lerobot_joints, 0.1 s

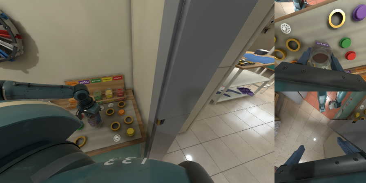R joints -21 134 55 105 136 -99 48, 348 -229 1291, 0 0 -100, 0 100 0, 110. L joints 57 101 -85 128 77 -65 43, 260 418 910, -1 0 -100, -22 97 1, 58. Torso joints 454. Base. Head 29 40. Camera 104 40 1391, 67 36 -64, 48 -88 0
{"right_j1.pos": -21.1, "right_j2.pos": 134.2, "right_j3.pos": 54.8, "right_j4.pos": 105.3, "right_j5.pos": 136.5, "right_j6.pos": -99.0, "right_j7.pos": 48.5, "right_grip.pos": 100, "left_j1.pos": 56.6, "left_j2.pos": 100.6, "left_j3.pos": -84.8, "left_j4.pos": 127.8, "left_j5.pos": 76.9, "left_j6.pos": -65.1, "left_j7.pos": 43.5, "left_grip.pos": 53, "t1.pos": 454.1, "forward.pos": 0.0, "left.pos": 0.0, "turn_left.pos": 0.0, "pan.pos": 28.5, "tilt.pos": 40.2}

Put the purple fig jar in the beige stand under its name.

{"right_j1.pos": -21.1, "right_j2.pos": 134.1, "right_j3.pos": 54.8, "right_j4.pos": 105.3, "right_j5.pos": 136.5, "right_j6.pos": -99.0, "right_j7.pos": 48.5, "right_grip.pos": 100, "left_j1.pos": 57.3, "left_j2.pos": 100.1, "left_j3.pos": -82.4, "left_j4.pos": 117.7, "left_j5.pos": 83.1, "left_j6.pos": -66.2, "left_j7.pos": 38.5, "left_grip.pos": 44, "t1.pos": 454.2, "forward.pos": 0.0, "left.pos": 0.0, "turn_left.pos": 0.0, "pan.pos": 28.5, "tilt.pos": 40.1}
